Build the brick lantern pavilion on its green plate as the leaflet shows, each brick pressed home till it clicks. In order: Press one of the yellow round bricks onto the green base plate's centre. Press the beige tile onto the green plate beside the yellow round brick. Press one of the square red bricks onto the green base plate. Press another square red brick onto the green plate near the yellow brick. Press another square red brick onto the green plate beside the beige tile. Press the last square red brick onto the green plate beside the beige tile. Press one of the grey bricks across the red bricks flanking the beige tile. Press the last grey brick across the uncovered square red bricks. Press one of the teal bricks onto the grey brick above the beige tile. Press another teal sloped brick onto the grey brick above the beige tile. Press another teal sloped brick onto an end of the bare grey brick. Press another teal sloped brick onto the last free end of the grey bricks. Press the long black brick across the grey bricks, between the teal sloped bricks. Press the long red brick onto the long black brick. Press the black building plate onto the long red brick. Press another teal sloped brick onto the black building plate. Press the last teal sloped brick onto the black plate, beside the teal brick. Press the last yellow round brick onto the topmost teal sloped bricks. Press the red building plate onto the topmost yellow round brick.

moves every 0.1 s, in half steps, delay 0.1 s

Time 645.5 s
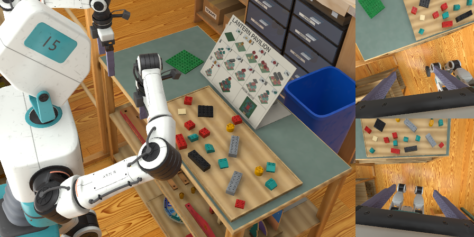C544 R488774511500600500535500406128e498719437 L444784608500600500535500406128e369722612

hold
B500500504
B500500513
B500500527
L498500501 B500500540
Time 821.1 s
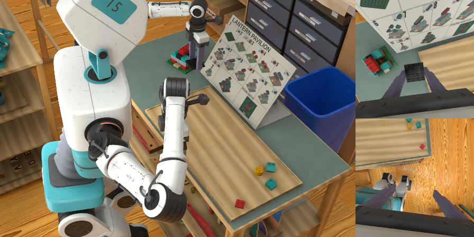C544 R507774486500600500525500403128e501736417 L530818657500600499541499409062e458766667

L476502599502476499500e466486513
L476500599502476499500e475486509
L478498600500476500500
L480502599500478500500
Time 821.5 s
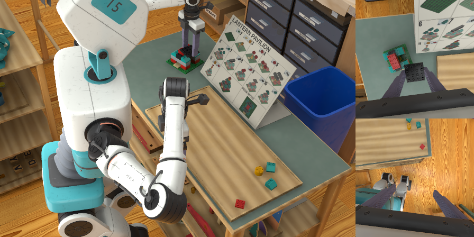C544 R507774486500600500525500403128e501736417 L524818679500600499557499418062e451764670

L484504594502478499500
L493518573503480501500
L500532548503484501500
L502534524
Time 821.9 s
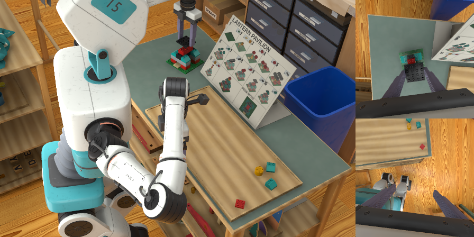C544 R507774486500600500525500403128e501736417 L521821697500600499570499428062e452764670

L501524506502496499500
L502516499
L502512499
L502508499
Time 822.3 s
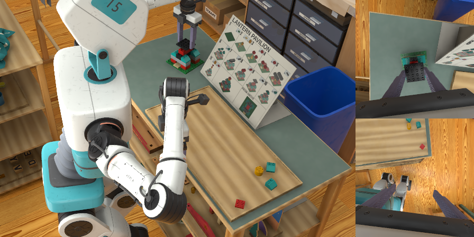C544 R507774486500600500525500403128e501736417 L521826699500600500572500430062e452766669

L502504499
hold
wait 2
L500506500
L500512500
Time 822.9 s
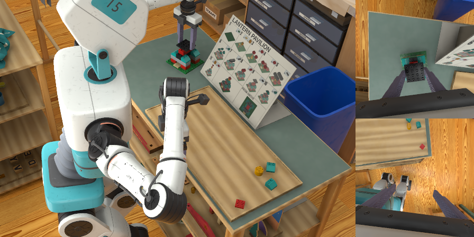C544 R507774486500600500525500403128e501736417 L522827699500600500572500430062e453766669

L500512500
L500510500
hold
hold
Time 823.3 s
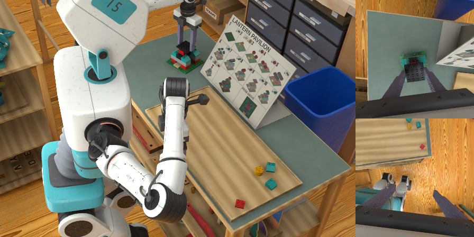C544 R507774486500600500525500403128e501736417 L522829699500600500572500430062e453767669

hold
L500518500
L500528500
L500532500
hold
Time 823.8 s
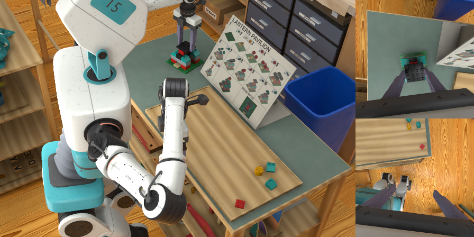C544 R507774486500600500525500403128e501736417 L522829699501600500572499430062e452767669

L500514500
L500504500
L500502500
hold
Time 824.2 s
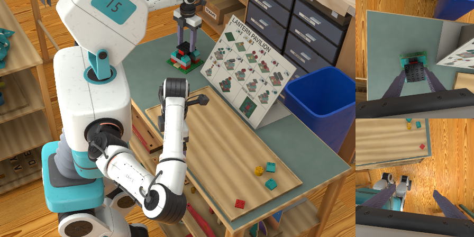C544 R507774486500600500525500403128e501736417 L522830699501600500572500430062e452767669

hold
L500500500498500501510
L500500500498500501509
hold
L499500498500500500500
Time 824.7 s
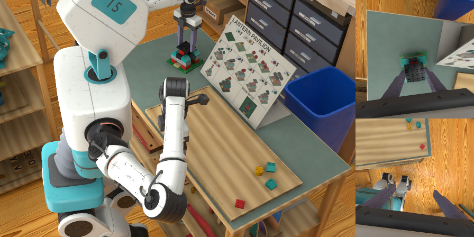C544 R507774486500600500525500403128e501736417 L522830699500600500572500430072e453767669

L499498498
L498486501500502500500
L500470496500504500496
L501458469500514500500
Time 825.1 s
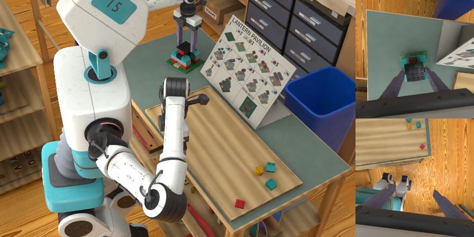C544 R507774486500600500525500403128e501736417 L522828699500600500571500430071e452767669

L505456440500524500495
L521472419500528500500e498488501
L536490409500530500496
L546500403498530501500
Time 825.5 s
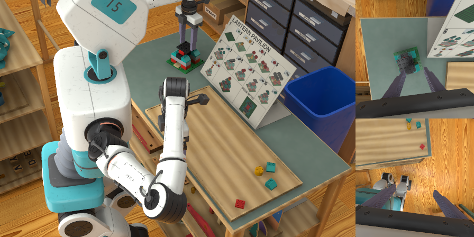C544 R507774486500600500525500403128e501736417 L524820687501600500560500420062e451764670

L551502404498530501497
L554500405500532500500
L554500405500532500500
L554500405498530501500
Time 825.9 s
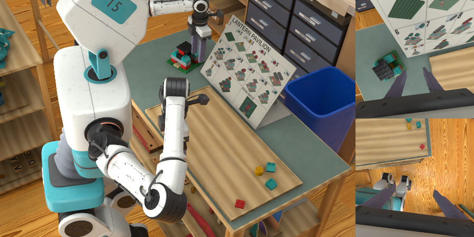C544 R507774486500600500525500403128e501736417 L535820666500600500539500408055e460766666

L553500408498528501500e559498467
L547500421500526500500e553494468
L539500434499522498500
L528500452499516498500
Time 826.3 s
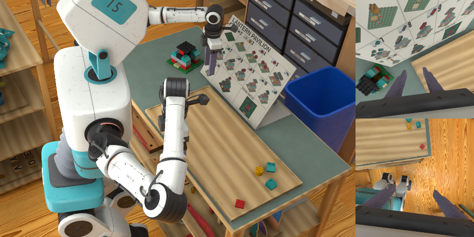C544 R507774486500600500525500403128e501736417 L546820646500600500518500402055e473766659

L517500470500510500500
hold
hold
L500500500
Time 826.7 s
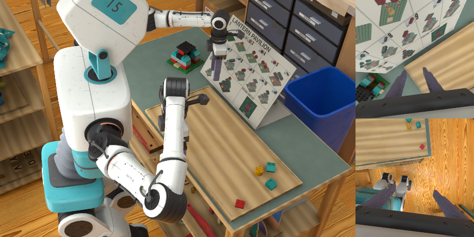C544 R507774486500600500525500403128e501736417 L550820639500600500510500400055e478766655

hold
hold
hold
B500500497
B500500488
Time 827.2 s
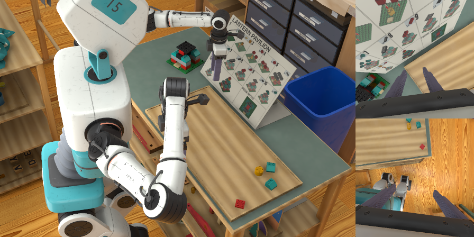C544 R507774486500600500525500403128e501736417 L550820639500600500510500400055e478766655

B500500476
L502500499 B500500464
R499500498 B500500454
L501500497 B500500445
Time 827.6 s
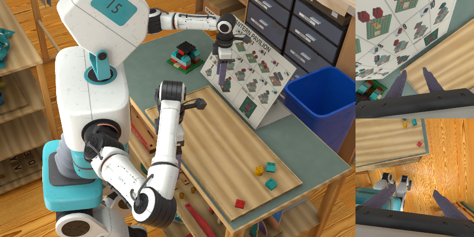C544 R503774481500600500519500402128e493736413 L557820630500600500503500400055e486766652

R499500498 B500500437
B500500430
L502500499 B500500426
B500500425
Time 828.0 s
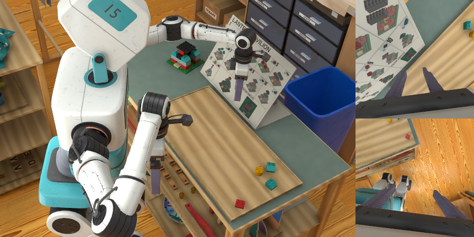C544 R492774469500600500500500400128e469736404 L573820605500600500484500401055e508766639

B500500426
B500500428
B500500433
B500500439
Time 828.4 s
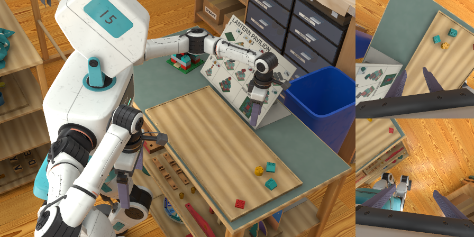C544 R476774457500600500477500403128e438736399 L586820571500600500462500408055e530766619

B500500447
B500500457
L499500503 B500500469
B500500480
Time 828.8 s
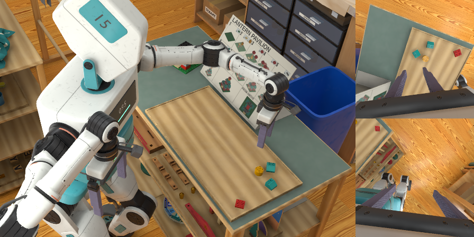C544 R462774451500600500461500408128e416736400 L590820545500600500447500415055e543766602

R501500502
R503500501 L501500502
hold
hold
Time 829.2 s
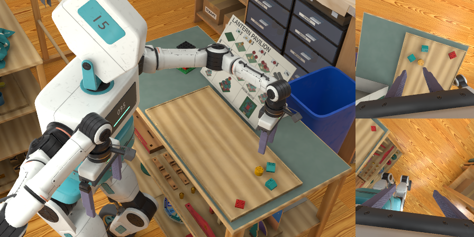C544 R459774450500600500458500409128e411736400 L590820540500600500444500417055e545766598

hold
L504500486500504500500
L510502469500506500500
L517508444500512500500
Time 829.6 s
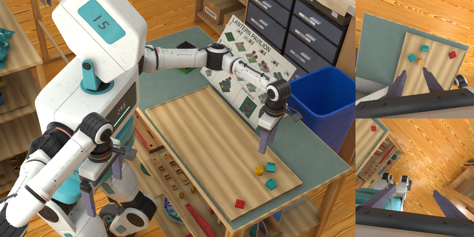C544 R460774450500600500458500409128e411736400 L590820539500600500443500418055e545766597

L522518425500518500500
L525536422500520500500
L522552430499520498500
L515562453501518497500
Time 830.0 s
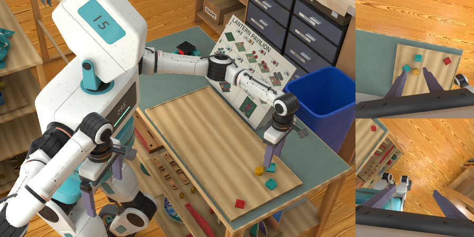C544 R460774450500600500458500409128e411736400 L595824524499600500434499425055e547766580

L507562475501514497500
L504548491499508498500
L501530497
L500516500
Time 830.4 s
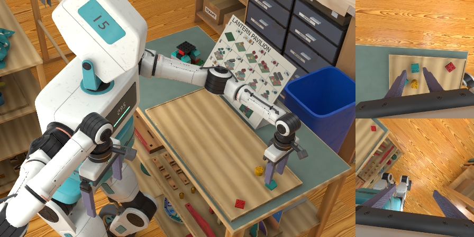C544 R460774450500600500458500409128e411736400 L597837517499600500426500432055e545771571

L503510501
hold
L500502500
hold
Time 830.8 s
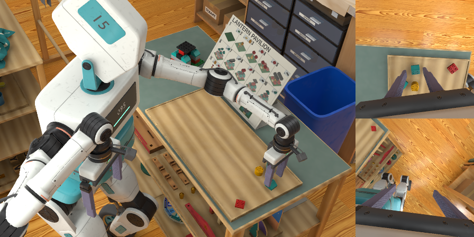C544 R460774450500600500458500409128e411736400 L597839517500600500426500433055e545772571

hold
L498516497500504500490
L497530495500506500500
L498530497
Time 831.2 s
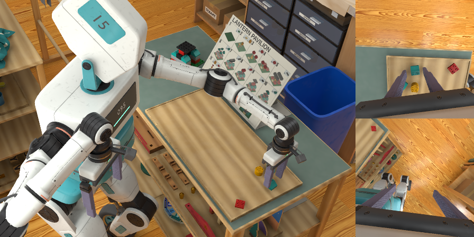C544 R460774450500600500458500409128e411736400 L597842517500600500425500434055e545773571

L500520500
L500514500500500500493
L500508500
hold
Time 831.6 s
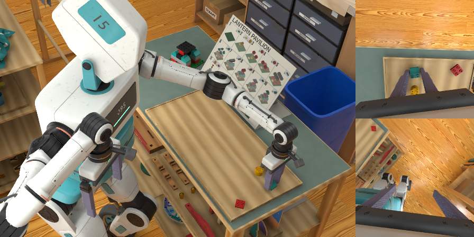C544 R460774450500600500458500409128e411736400 L597846517500600500424500434038e544775570

hold
hold
L500500500500500500461
hold
hold
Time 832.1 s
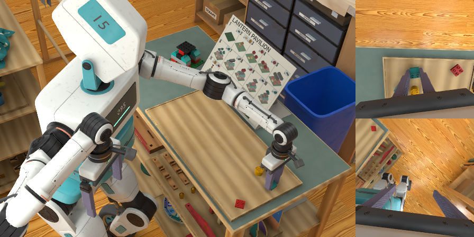C544 R460774450500600500458500409128e411736400 L597846517500600500424500434030e544775570

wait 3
L500490500
L500478500
L498448501e506472510
L497422506e509460516
